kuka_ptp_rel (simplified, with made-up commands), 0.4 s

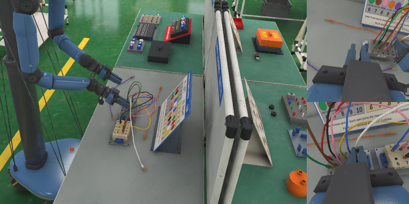R joints -27 -10 86 -56 -29 65, 523 -93 93, 88 -1 -47, -1 -100 0, 8. L joints -39 -21 105 -53 -44 66, 441 80 136, 87 0 -49, 0 -100 0, 16. Torso joints 806. Base. Camera 776 -1648 1189, -6 83 -56, 99 11 6

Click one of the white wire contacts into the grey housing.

R: PTP_REL {A1 0.33, A2 0.64, A3 -3.29, A4 -3.62, A5 2.12, A6 3.91}
R: GRIP(0.0)
L: PTP_REL {A1 0.05, A2 0.04, A3 -0.04, A4 0.05, A5 0.03, A6 -0.06}
